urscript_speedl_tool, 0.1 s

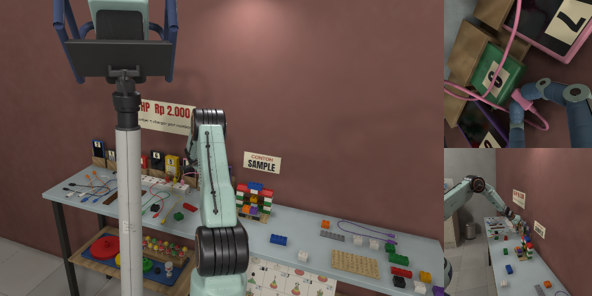R -48 700 1381, 17 61 77, 22 -79 58, 67, tips 0 -99 137, 13 5 136, -11 5 136. Base. Camera 829, 1 39 92, 100 -4 0

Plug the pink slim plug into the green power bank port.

speedl(in_tool([0.000, 0.000, 0.000, 0.00, 0.00, 0.00]), a=5)
rq_move(162)
set_thumb([0.000, 0.000, 0.000])
set_index([0.000, 0.000, 0.000])
set_middle([0.000, 0.000, 0.000])
set_base([0.000, 0.000, 0.00])
